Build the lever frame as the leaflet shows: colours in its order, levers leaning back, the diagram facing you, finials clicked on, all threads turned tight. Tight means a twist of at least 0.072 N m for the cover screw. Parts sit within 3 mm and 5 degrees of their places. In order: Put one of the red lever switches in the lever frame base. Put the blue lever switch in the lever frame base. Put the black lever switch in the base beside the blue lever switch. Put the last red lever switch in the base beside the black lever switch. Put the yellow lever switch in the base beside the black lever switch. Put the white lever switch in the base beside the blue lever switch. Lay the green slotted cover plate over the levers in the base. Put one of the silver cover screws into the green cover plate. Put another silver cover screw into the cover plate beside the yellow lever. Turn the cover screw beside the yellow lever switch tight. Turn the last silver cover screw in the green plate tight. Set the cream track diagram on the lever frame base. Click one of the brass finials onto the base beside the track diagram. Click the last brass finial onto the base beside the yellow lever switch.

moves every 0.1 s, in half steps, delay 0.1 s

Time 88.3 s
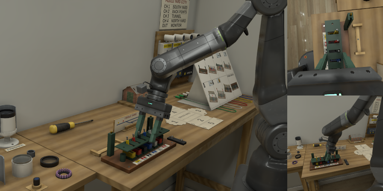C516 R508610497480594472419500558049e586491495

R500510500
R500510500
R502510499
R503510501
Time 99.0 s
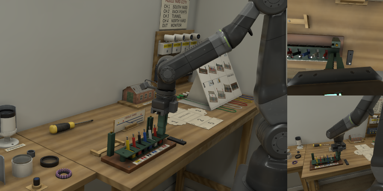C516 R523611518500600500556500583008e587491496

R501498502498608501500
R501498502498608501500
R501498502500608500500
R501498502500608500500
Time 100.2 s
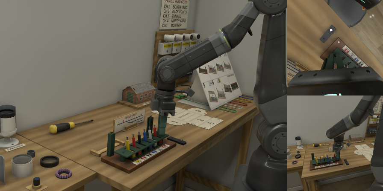C516 R522612518500600500516500401008e587491496

hold
hold
hold
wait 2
R503484501500494500500
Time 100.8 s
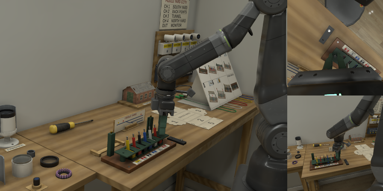C516 R523611518500600500513500401015e588491496

R505470502500482500507
R513474502500452500500
R519486506502424499500
R522494506502410499500
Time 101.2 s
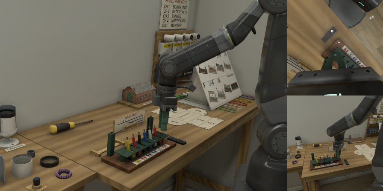C516 R524607518500600500531500405015e592490496

R522496506500408500500
R523498508500408500500
R523498508500406500500
R522498506500406500500
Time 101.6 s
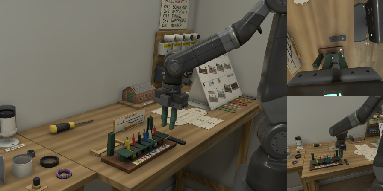C516 R528606520500600500584500446022e596489496

R523500505500406500500
R523500505502406499500
R523498508502406499500
R523498508500406500500
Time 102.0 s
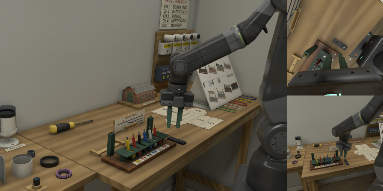C516 R533606521500600500599500515022e600488496

R522498506499406498500
R522498506502406499500
R522500506500408500500
R522504506500414500500
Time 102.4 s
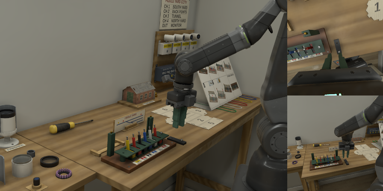C516 R538606523500600500564500577022e604488495

R519510506502424499500
R513520502502448499500
R505526502500474500500
R501522502500490500500
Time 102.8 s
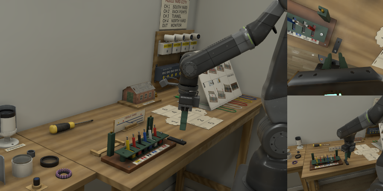C516 R542608524500600500515500599022e605488495

R500514500
R500506500
hold
hold
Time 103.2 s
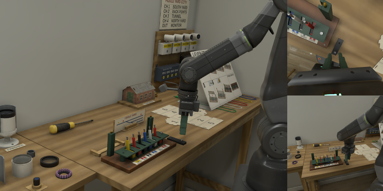C516 R542612524500600500510500599022e602488496

hold
hold
R502514499
R502528499
R500530500
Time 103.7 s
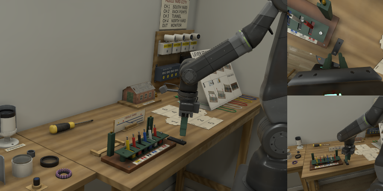C516 R542614524500600500510500599022e601488496

R502526499
R502518499
R500510500
hold
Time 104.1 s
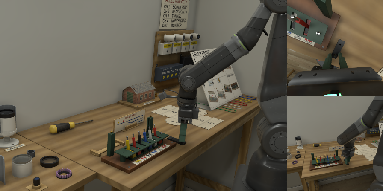C516 R542619524500600500510500599022e595489497

hold
R500500500500500500478
hold
hold
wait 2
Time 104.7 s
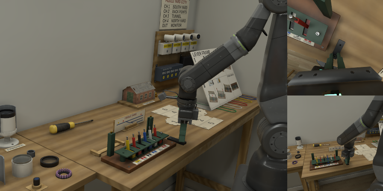C516 R542619524500600500510500599008e595489497

hold
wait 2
R502478499500498500500
R502456499500494500500
R495434496500480500500
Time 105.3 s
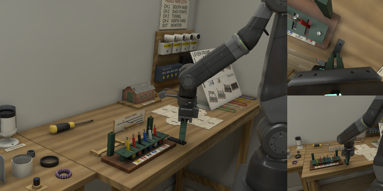C516 R542616524500600500509500600008e596489497

R486424487500468500500
R477430474500464500500
R465446465500464500500
R449464453499464498500
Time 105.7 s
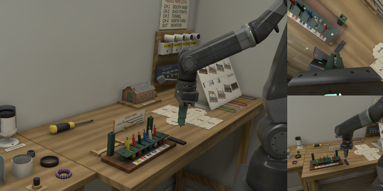C516 R538601520500600501486499599008e608488494

R439476442499462498500
R431488433500462500500
R429494429499464503500
R428498428498464501500
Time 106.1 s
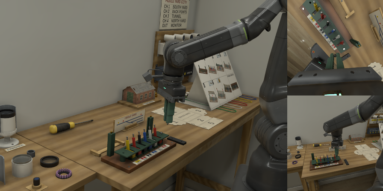C516 R524597506500600501458499591008e602488493

R426500429498464501500
R426502429498462501500
R427504430498462501500
R430508431498464501500
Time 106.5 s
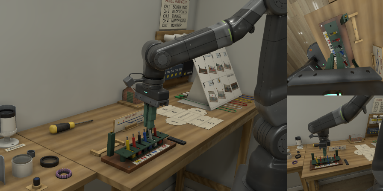C516 R508597490500600500434500575008e589490489

R434512434501464502500
R444520444501464502500
R456530458498468501500
R476536477498478501500
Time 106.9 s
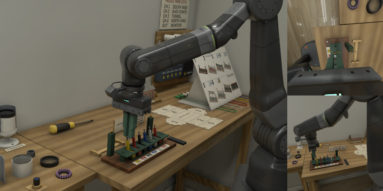C516 R494601477500600501416500554008e575495483

R492538493498488501500
R503528501
R504516503
hold
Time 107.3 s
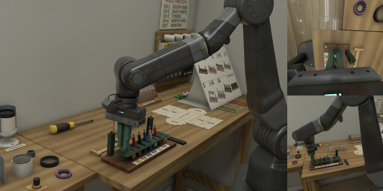C516 R492608475500600500412500547008e569498481

hold
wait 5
R504498503
hold
hold
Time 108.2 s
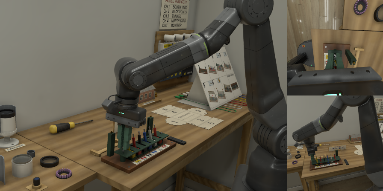C516 R492608475500600500412500547008e569498481

hold
R503500501
R501506502
R501508502
R503510501
R503508501
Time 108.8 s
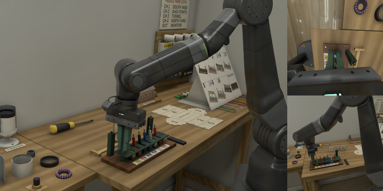C516 R492609475500600500412500547008e568498481

R503508501
R503506501
hold
hold
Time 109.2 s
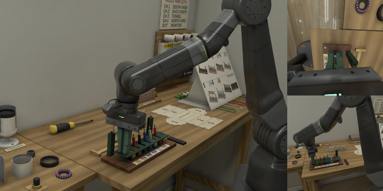C516 R492611475500600500412500548008e567499480

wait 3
R503498501500546500500
R503498501500592500500
R503498501499606498500
R503498501499608498500
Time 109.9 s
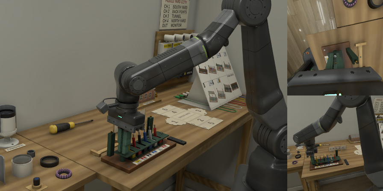C516 R492611475500600500433500574008e567499480

R503498501500608500500
R503498501500608500500
R503498501500608500500
R503498501500608500500
